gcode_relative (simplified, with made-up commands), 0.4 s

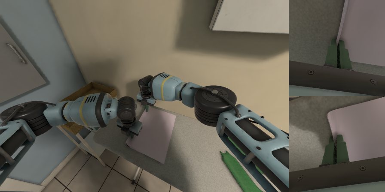R 596 4 905, -1 0 -100, -40 -92 0, 3. L 413 79 907, 0 0 -100, -41 -91 0, 2. Base. Head 2 40. Camera 161 3 1391, 76 2 -65, 3 -100 0

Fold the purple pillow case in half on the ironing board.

T1 G91 G1 X2.1 Y6.0 Z-3.2 A0.0 B0.0 C0.0 S5.4
T2 G91 G1 X2.1 Y5.5 Z-3.8 A0.0 B0.0 C0.0 S0.0
